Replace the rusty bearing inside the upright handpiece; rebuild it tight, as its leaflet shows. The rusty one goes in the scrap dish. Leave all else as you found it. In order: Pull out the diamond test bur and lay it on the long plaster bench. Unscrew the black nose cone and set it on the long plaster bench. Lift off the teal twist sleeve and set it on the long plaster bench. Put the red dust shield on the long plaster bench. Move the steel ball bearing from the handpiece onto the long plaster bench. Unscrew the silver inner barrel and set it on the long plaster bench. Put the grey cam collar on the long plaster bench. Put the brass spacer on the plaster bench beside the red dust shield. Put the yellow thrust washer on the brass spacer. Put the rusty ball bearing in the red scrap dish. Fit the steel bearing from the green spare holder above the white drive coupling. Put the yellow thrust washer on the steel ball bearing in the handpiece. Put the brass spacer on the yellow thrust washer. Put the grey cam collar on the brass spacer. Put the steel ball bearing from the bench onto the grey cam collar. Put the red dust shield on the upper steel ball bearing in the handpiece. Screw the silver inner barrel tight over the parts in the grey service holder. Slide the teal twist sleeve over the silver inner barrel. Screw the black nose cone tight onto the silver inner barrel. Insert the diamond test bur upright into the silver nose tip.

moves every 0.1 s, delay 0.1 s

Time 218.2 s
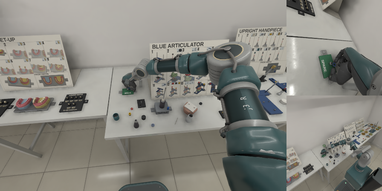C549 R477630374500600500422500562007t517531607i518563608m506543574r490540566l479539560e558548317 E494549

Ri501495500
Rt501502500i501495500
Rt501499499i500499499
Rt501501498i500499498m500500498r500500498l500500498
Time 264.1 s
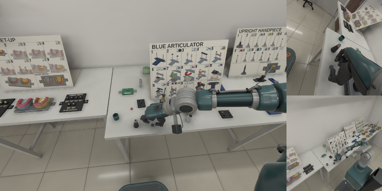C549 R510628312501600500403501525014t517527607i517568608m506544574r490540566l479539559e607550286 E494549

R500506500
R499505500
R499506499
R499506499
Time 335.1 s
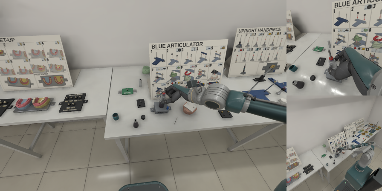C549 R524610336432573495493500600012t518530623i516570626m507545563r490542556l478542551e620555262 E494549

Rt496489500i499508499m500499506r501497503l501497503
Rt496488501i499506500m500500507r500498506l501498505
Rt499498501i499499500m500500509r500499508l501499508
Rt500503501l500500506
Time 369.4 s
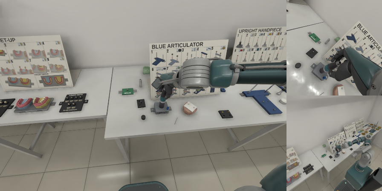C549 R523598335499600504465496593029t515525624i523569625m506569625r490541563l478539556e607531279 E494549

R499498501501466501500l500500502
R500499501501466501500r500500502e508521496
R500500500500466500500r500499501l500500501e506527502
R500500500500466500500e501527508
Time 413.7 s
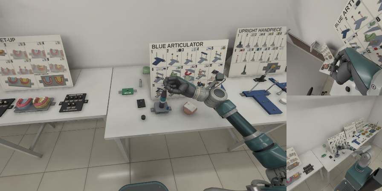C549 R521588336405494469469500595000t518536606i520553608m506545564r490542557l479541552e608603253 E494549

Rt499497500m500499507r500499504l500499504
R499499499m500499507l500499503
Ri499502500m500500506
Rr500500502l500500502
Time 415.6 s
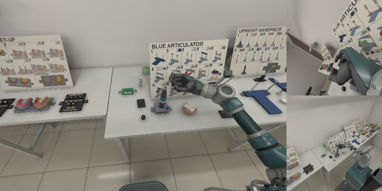C549 R529586339405497469469500595014t517526607i517568608m506543574r490540566l478539560e608602253 E494549

R519477505506500483500
R519479505506500482500
R519481506505500482500
R519483506505500482500
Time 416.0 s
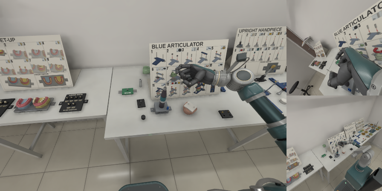C549 R538578341408526470469500595031t516515608i516579609m506543574r490540566l478539560e616585257 E494549

R518485505506500483500
R518486505506500483500
R518488505506500482500
R517489505506500483500
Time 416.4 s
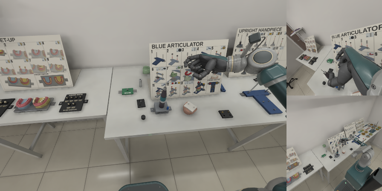C549 R546573344416547472469500595031t516515608i516579609m506543574r490540566l478539560e617578260 E494549

R513492503504500488500
R508495501502500493500
R503498500501500496500
hold
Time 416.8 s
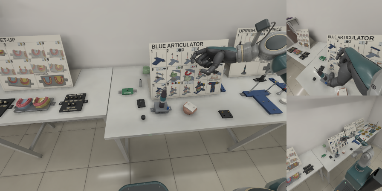C549 R552571346427563476469501595031t516515608i516579609m506543574r490540566l478539560e618573262 E494549

hold
hold
hold
hold
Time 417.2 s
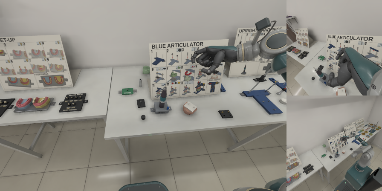C549 R553571346428565476469501595031t516515608i516579609m506543574r490540566l478539560e617573263 E494549

hold
hold
hold
hold
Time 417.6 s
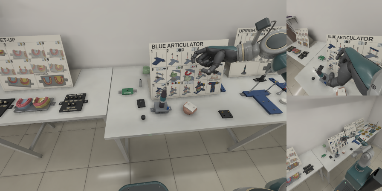C549 R553571346428565476469501595031t516515608i516579609m506543574r490540566l478539560e617573263 E494549

done
